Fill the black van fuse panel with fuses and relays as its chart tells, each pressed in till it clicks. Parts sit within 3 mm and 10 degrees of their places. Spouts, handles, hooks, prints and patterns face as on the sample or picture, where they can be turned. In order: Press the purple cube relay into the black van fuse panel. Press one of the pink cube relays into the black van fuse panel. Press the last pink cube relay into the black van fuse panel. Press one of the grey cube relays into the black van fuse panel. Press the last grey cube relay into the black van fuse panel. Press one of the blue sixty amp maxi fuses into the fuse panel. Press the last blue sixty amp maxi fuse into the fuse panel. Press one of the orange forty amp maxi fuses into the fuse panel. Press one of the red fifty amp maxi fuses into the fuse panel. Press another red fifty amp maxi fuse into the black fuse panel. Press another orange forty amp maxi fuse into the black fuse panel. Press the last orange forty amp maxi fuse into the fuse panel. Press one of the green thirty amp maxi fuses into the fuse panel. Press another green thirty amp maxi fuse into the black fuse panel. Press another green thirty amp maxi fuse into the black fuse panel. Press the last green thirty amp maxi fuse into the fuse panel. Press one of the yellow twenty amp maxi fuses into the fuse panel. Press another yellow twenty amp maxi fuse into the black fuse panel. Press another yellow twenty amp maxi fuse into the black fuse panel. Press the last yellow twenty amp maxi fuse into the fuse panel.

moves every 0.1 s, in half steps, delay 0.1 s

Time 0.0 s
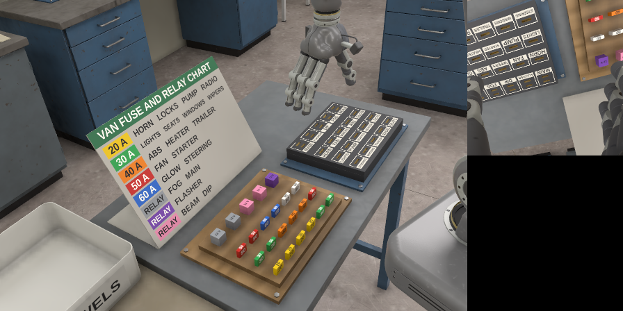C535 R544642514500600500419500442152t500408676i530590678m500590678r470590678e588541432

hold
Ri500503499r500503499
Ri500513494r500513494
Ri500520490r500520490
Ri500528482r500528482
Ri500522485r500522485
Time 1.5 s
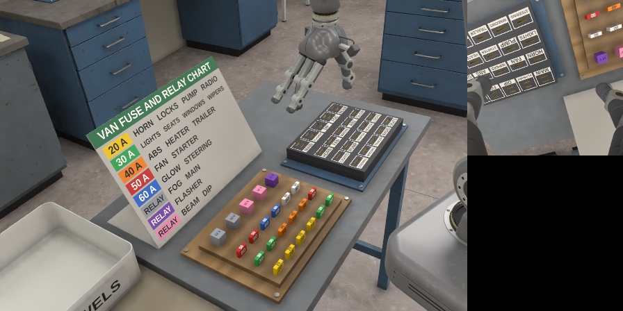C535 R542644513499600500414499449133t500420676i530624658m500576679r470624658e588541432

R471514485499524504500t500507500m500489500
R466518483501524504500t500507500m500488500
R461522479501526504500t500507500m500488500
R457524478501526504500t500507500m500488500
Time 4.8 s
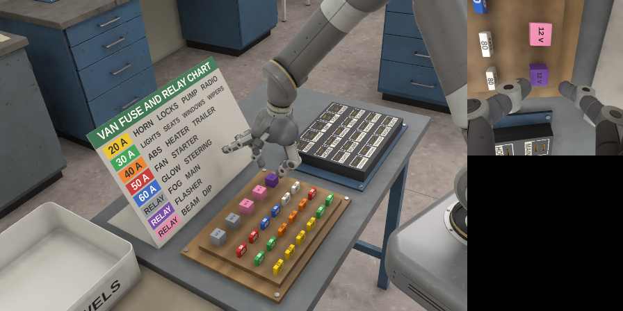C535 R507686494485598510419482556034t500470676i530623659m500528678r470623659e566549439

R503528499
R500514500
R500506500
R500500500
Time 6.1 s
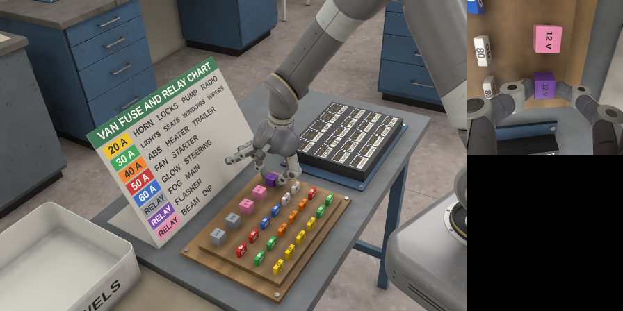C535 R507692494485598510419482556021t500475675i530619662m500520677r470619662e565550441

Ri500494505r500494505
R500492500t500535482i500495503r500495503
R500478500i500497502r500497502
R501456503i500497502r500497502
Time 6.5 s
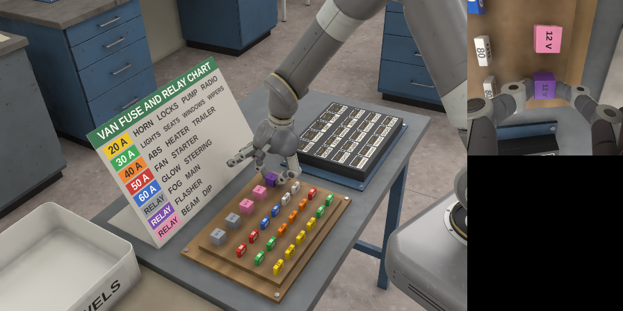C535 R507691494486598510419482556020t500477675i530610669m500520676r470610669e566549440

R504434506i500494504r500494504
R516430525
R533442550t500534483i500497502r500497502
R546464572
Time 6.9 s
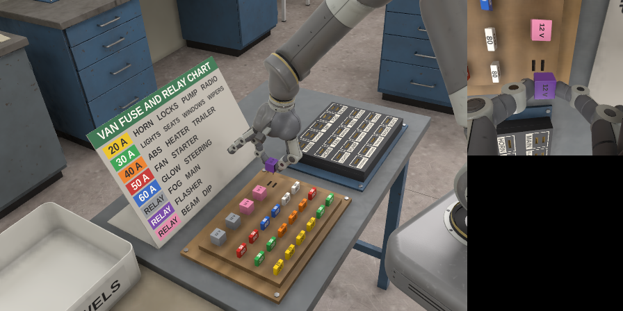C535 R510677497485598511419482556020t500477675i530605672m500520676r470605672e573545436

R553484583
R554498586
R554502586
R556502584
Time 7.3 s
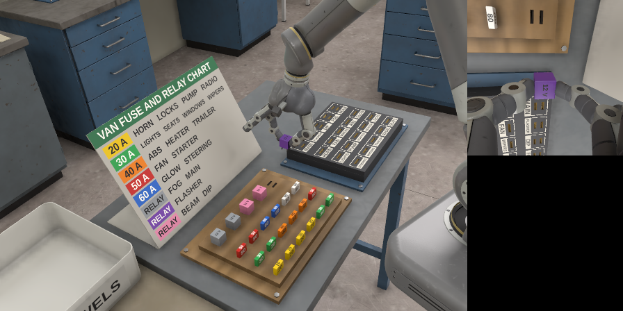C535 R522674516485598510419482556020t500477675i530606672m500520676r470606672e576547444

R556500584
R555500582
R550504578
R539514561
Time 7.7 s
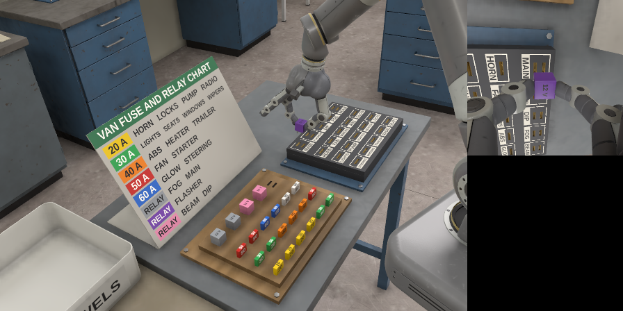C535 R534674534485598510419482556020t500477675i530606672m500520676r470606672e579552454

R525530541
R513534522
R505526508
R500514500
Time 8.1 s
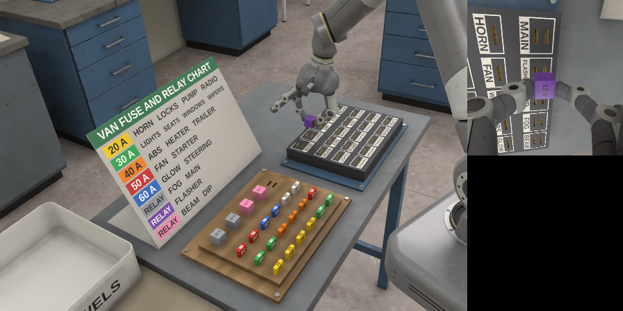C535 R539680542485598510419482556020t500477675i530606672m500520676r470606672e579556460

hold
hold
hold
R500510500
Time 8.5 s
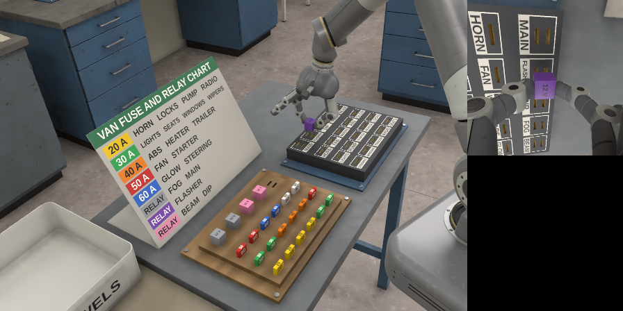C535 R539681542485598510419482556020t500477675i530606672m500520676r470606672e578556460

R500520500
R498524499
R498522499
R501522498
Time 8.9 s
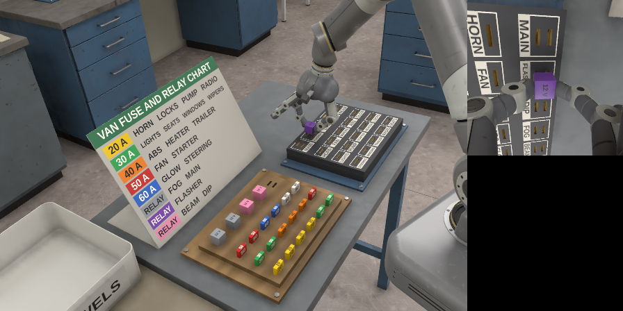C535 R539685542485598510419482556020t500477675i530606672m500520676r470606672e578557462

R500530500
R500536500
R499542497
R498540499
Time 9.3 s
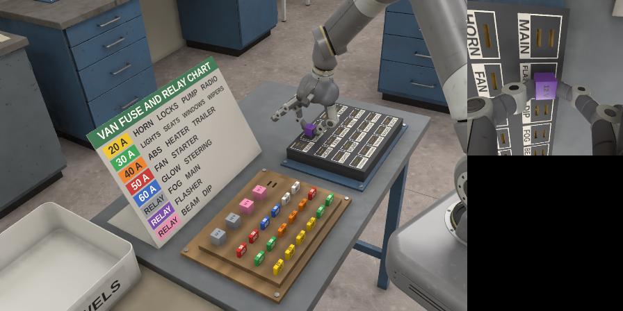C535 R539688542485598511419481556019t500478674i530606672m500521676r470606672e577558463

hold
R498518499
R498504499
R498498499
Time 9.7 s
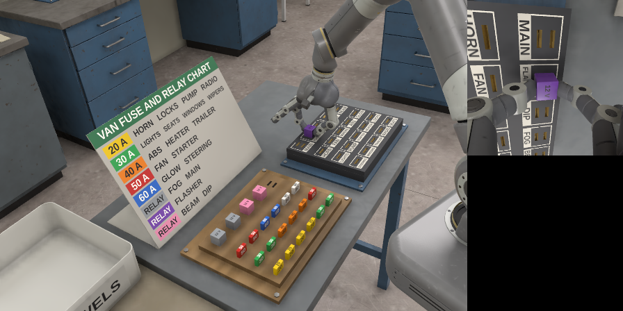C535 R539688542485598511419482556019t500479673i530606672m500521676r470606672e578558463

R501494498
hold
hold
R501498498
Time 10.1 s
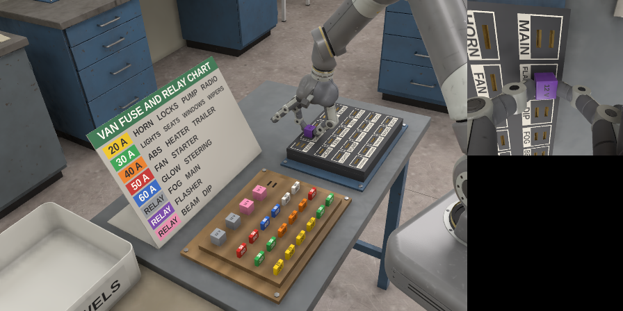C535 R539688542485598510419482556020t500478674i530606672m500521677r470606672e578558463

hold
hold
hold
R500500500
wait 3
Rt500523490m500462482
Rt500507498m500488497
Rt500499500m500501500
Rt500498500m500502500
Rt500498499m500502499
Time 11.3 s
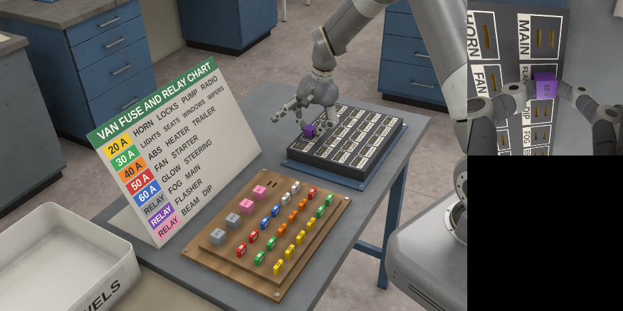C535 R539687542485598510419482556023t500476674i530606672m500523678r470606672e578558463

Rt500498500
hold
Rt500499500
R500496500
R500482500
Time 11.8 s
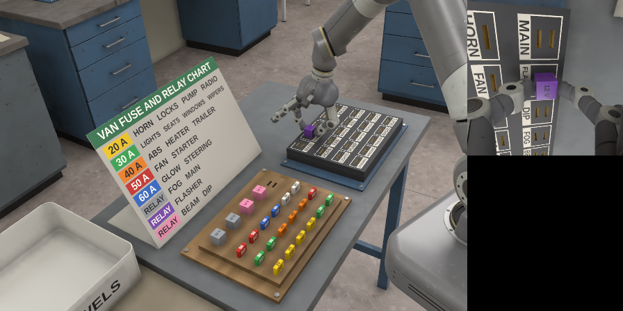C535 R539687542485598510419482556027t500474674i530606672m500525677r470606672e578558463

R498466495t500501500
R487452478i500501499m500501500r500501499
R475448459t500499501i500509494m500502501r500509494
R457468436t500497501i500514490r500514490
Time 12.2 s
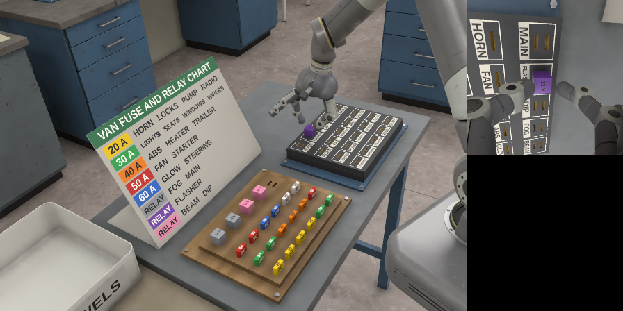C535 R536678537485598510419482556027t500475674i530607671m500525677r470607671e578553456

R447490419t500496501i500515489m500502501r500515489
R442500413i500510491r500510491
R442500413t500497501i500505495r500505495
R444502414498500499500i500505496r500505496
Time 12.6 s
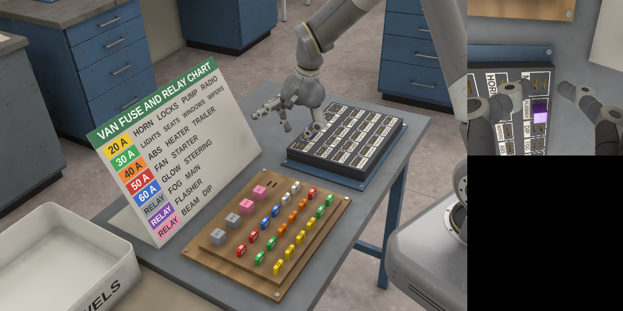C535 R524677519485598511419482556032t500471675i530619662m500527678r470619662e575548445

R444502414i500503497r500503497
R442502413i500503497m500501500r500503497
R442502413i500505496r500505496
R445504412i500505496r500505496
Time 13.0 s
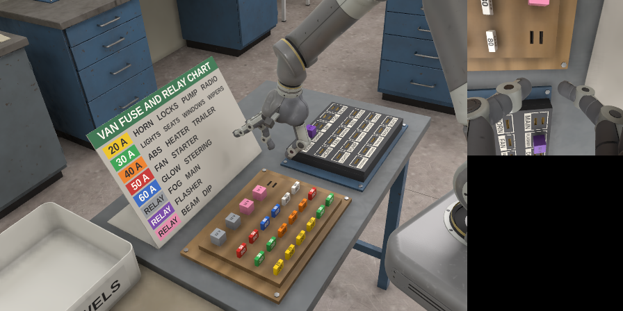C535 R511677500486598510419482557034t500470676i530618663m500527678r470618663e572546437

R445508416i500505496r500505496
R451524425i500505496r500505496
R461542439
R478552466
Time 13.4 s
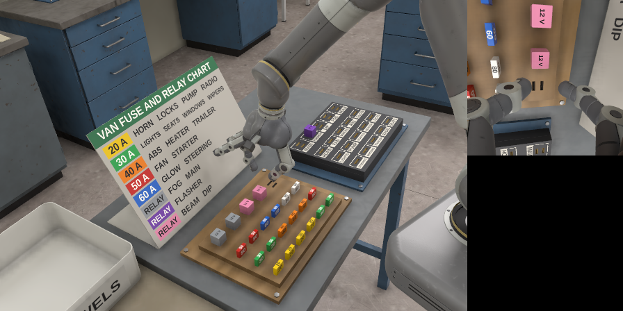C535 R500683483486598510419483557034t500470676i530623659m500528678r470623659e566546432

R491550488i500502498r500502498
R499538497
R501524498
R500512500i500503497r500503497
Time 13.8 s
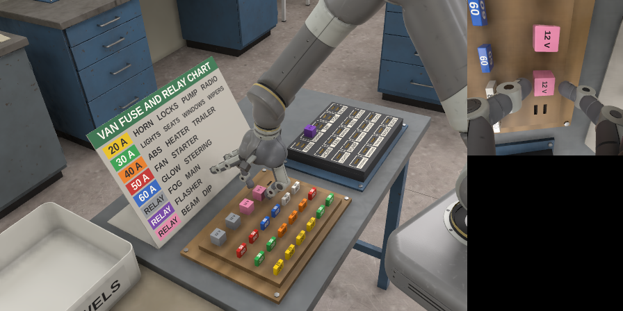C535 R499691481486599510419483556034t500470676i530622659m500528678r470622659e561549435

R502504501
hold
hold
Rt500505500i500503498m500496500r500503498
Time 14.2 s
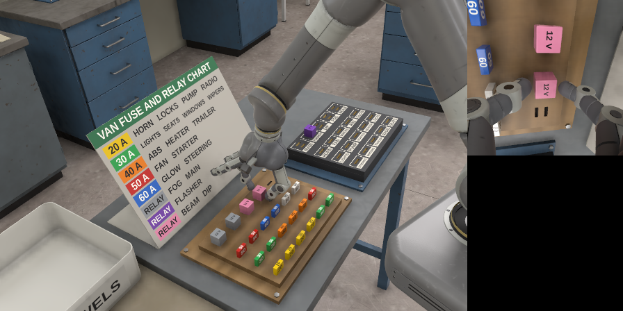C535 R499692481486598510419483557034t500470676i530622659m500528678r470622659e561550435

Rt500508500m500492500
Rt500509497i500500499m500486496r500500499
Rt500503500i500501499m500498500r500501499
Rt500508497i500500501m500489496r500500501
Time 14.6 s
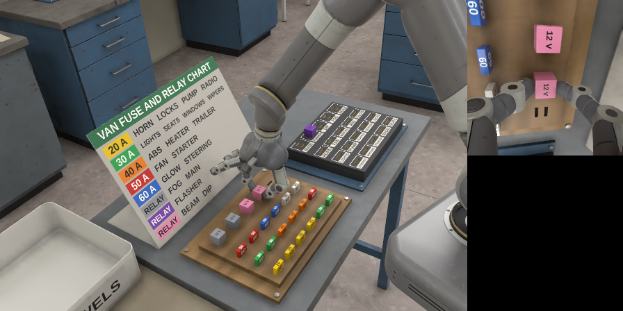C535 R499692481486598510419483556023t500475675i530623658m500522677r470623658e561550435

Rt500521492i500496504m500469487r500496504
Rt500533484i500493506m500452472r500493506
Rt500535482i500490508m500451469r500490508
R500496500t500535482i500492506r500492506
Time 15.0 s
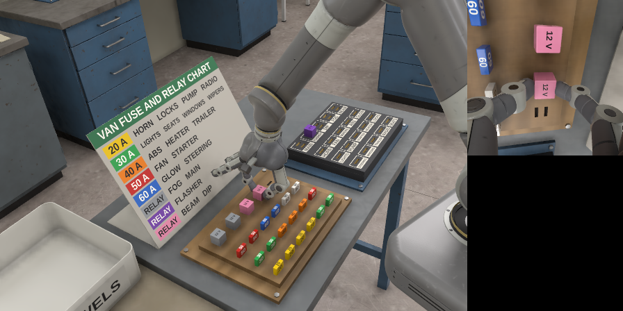C535 R499692481486598510419483556020t500477675i530615665m500520677r470615665e561550435

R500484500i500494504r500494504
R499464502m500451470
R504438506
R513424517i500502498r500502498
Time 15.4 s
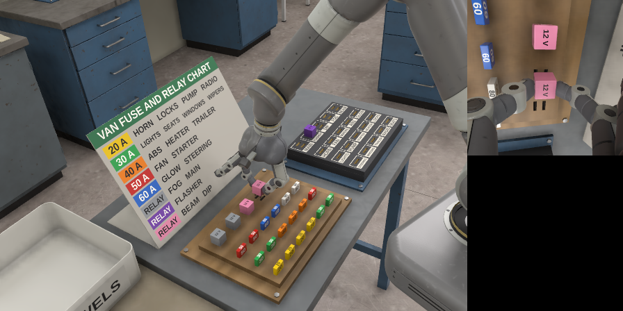C535 R499684482485598510419482556020t500477675i530605672m500520677r470605672e566547432

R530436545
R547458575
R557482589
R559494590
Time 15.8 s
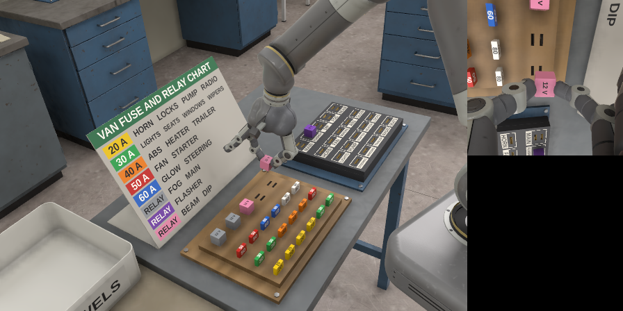C535 R509674496485598510419483556000t500487671i530602674m500503670r470602674e573544434

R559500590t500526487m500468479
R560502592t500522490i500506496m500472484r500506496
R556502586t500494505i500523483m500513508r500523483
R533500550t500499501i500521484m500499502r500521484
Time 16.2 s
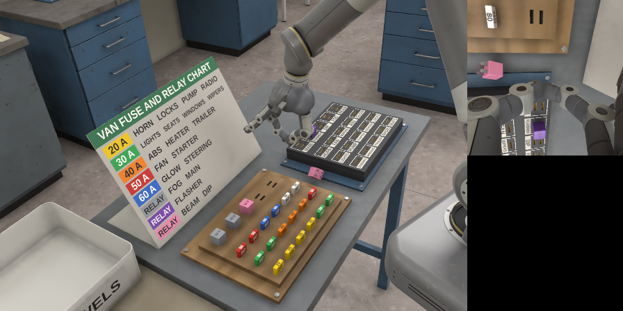C535 R522674516486599509419483556000t500487672i530605672m500505672r470605672e576547443

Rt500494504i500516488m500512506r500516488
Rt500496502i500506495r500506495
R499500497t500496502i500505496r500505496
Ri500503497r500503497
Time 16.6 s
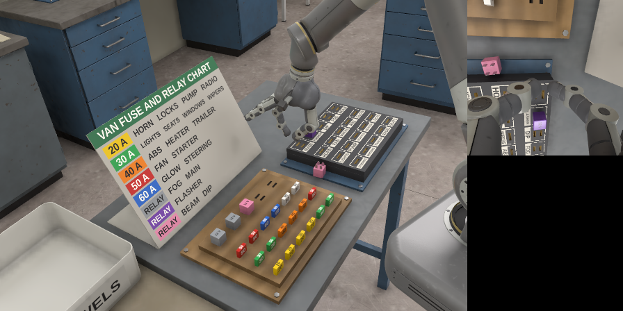C535 R523674517486598510419483556010t500483675i530623659m500515678r470623659e576547444

R503502499501500498500t500493500m500507500
R506504494506498496500t500486500m500513500
R513512488512498491500i500504496r500504496
R522518480516498487500i500503497r500503497
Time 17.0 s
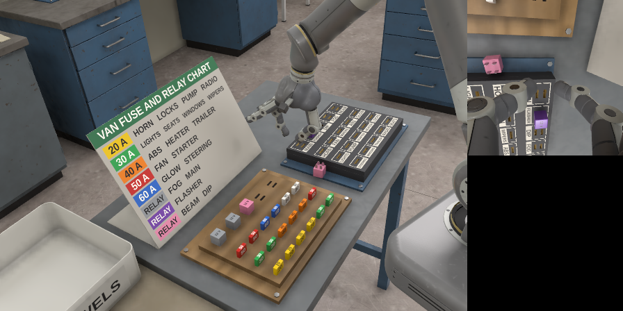C535 R525675516489598514418483555030t500473676i530621661m500526678r470621661e575547441

R529526474519498483500m500504500
R537534469522496480500
R542534466525496479500i500503497r500503497
R537532469525496477500e466500458
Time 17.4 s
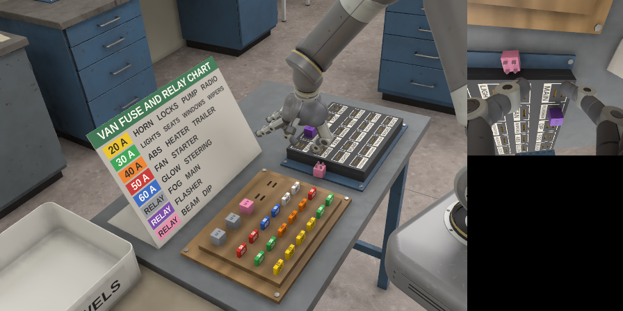C535 R533682510502596529415486550038t500468676i530620661m500530678r470620661e571545433

R531528473525496477500i500503497r500503497e461504462
R525524477523496478500i500503497r500503497e452508461
R519518482519496483500i500503497r500503497
R513512488516496487500i500503497r500503497
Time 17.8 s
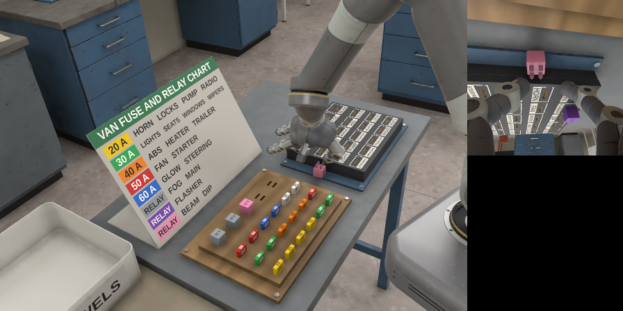C535 R538687505514589544412491546038t500468676i530618663m500530678r470618663e562547426

R508508495512498491500i500503497r500503497
R503504499506500496500
Ri500505496r500505496
hold
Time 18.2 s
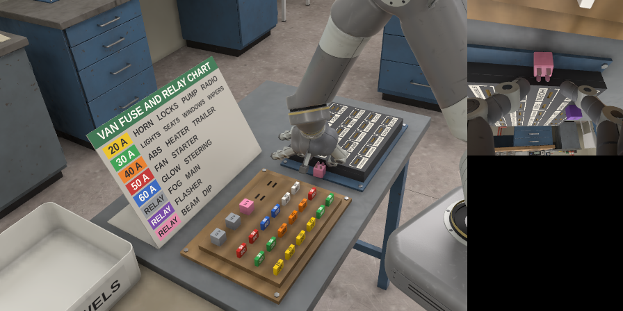C535 R540688505517586549411492545038t500468676i530616665m500530678r470616665e558548423

hold
R501510498i500505496r500505496
R501522498i500505496r500505496
R502532501499498502500
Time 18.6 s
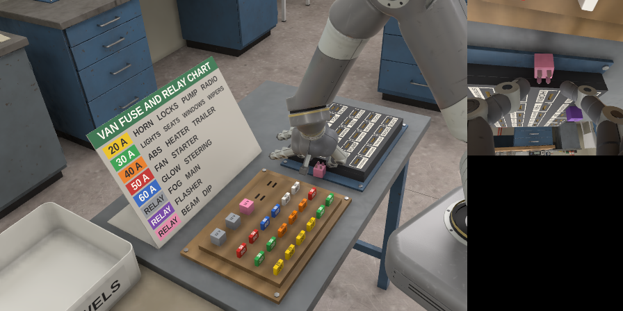C535 R540690504517586549411492545038t500468676i530622659m500530678r470622659e555549423

R502534501
R501528498497498501500i500502498r500502498
R498520499
R502510501
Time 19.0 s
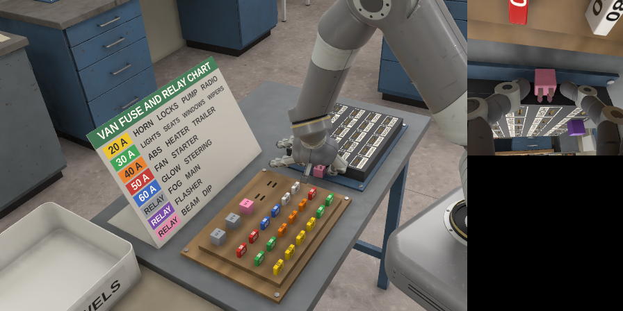C535 R540697504516586548410492544038t500468676i530623659m500530678r470623659e550553424

R500502500
hold
R500500500
Rt500504500i500502498m500496500r500502498
Rt500511500m500488500
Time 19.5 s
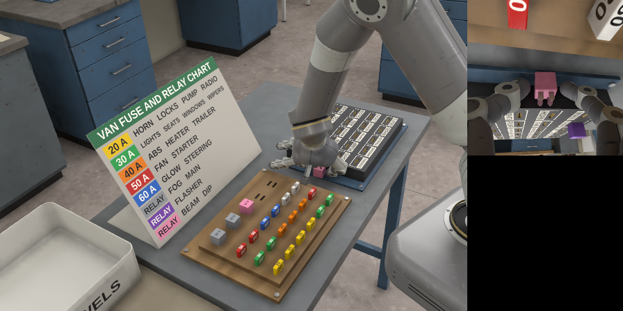C535 R540697504516586548410492543038t500468676i530623659m500530678r470623659e550553424

Rt500511500m500488500
Rt500501500m500499500
Rt500504499i500501499m500492497r500501499
Rt500510496i500498502m500482493r500498502
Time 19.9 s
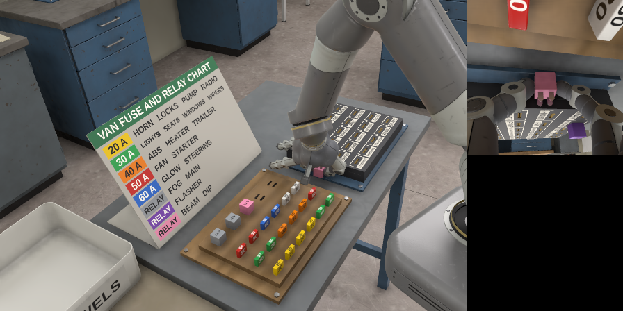C535 R540697504516586548410492543025t500475676i530622660m500523679r470622659e550553424

Rt500517494i500494505m500474489r500494505
Ri500492506r500492506
Rt500518494i500491506m500476490r500491506
R500494500i500494504r500494504
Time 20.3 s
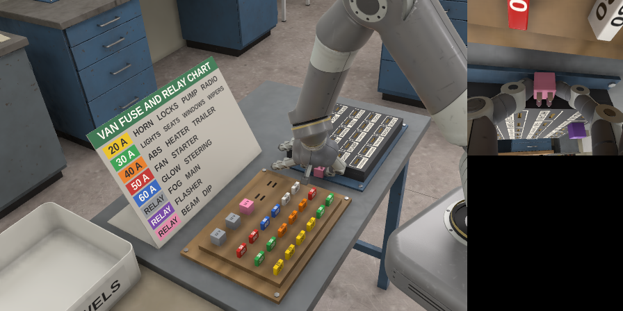C535 R540697504516586548410492543021t500476676i530613666m500520677r470613666e550553424

R500488500i500498501r500498501
R500480500r500501499
R500476500499500502500
R502478501496502505500i500504497
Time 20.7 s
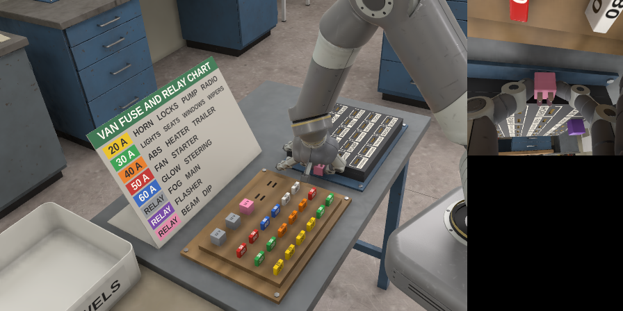C535 R540694504515586548410492543021t500476676i530604673m500520677r470603673e554550424

R502482501491502507500
R501476503486504510500
R502468505480506514500e568476525
R504456506477504517500e576474519
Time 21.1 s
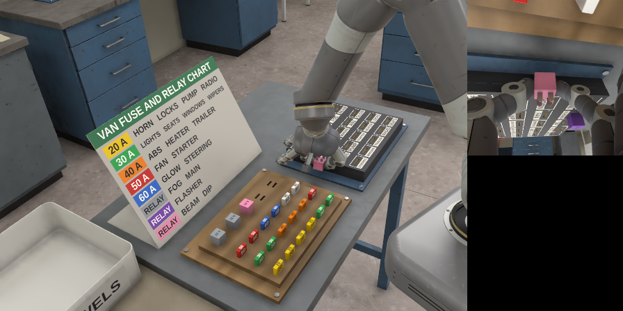C535 R540689504511591541412490546021t500476676i530602674m500520677r470602674e566545428

R504448506476504519500e576476513
R505448515475506521500e562484510
R507452528474506520500
R512464543474506520500
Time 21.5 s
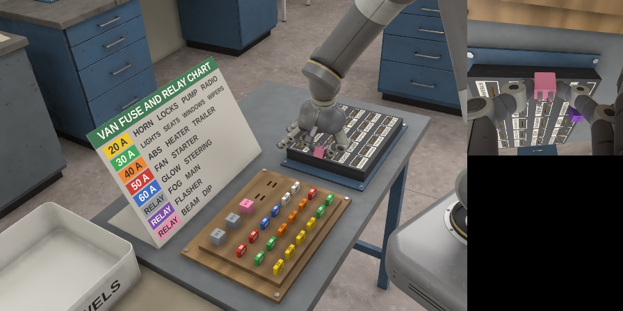C535 R541678506498597524416486552021t500476676i530602674m500520677r470602674e580542431

R517478557473506522500
R518490566473506522500
R520498569473506522500
R520502567473506522500
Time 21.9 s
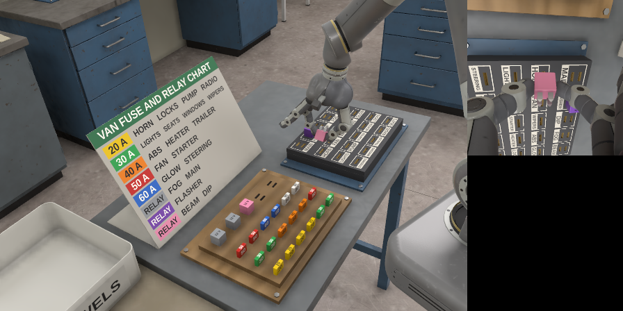C535 R544674519484599505420484558021t500476676i530602674m500520677r470602674e584546445

R521502565473506522500
R522502568475506521500
R521502565475506521500
R521502565474506520500
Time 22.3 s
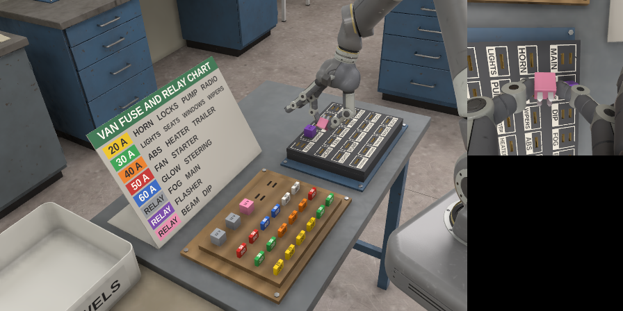C535 R548674533468594486426484565021t500476676i530602674m500520677r470602674e588556464

R521504565474506520500
R519506564475508521500
R518508562475508523500
R518514556475506523500
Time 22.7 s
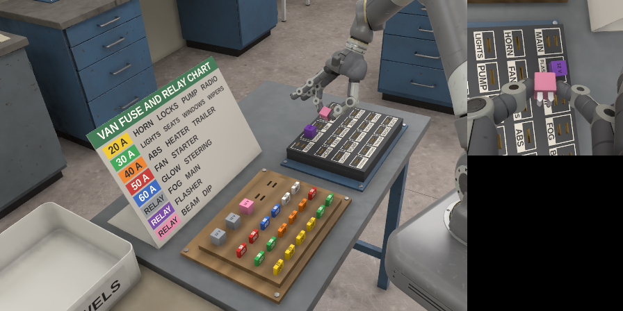C535 R552674547453583471431486571021t500476676i530602674m500520677r470602674e595574482

R516524549474506520500
R512530536474506520500
R508534524475506521500
R503532514476506519500
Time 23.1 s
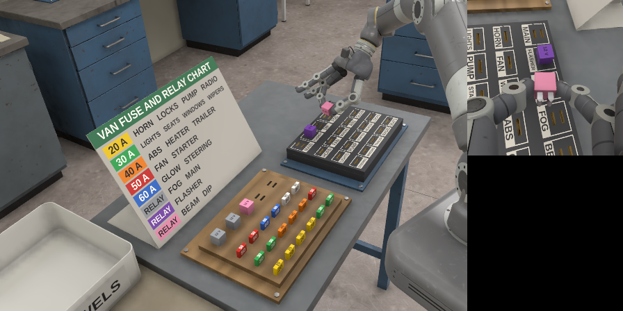C535 R555679556439567458436490576021t500476676i530602674m500520677r470602674e602597496

R502530507477506517500
R501522503482506515500
R502516501488504510500
R501508498494502506500
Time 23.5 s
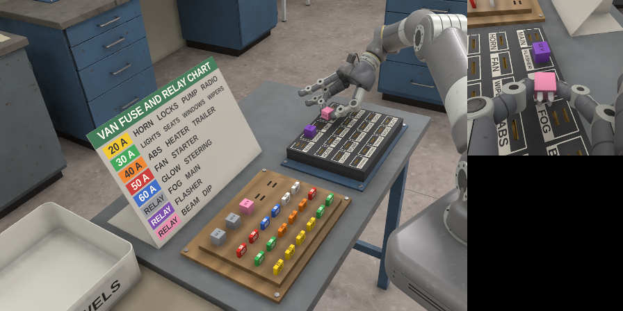C535 R556684558430552451440495580021t500476676i530602674m500520677r470602674e606612500

hold
hold
hold
R498502499
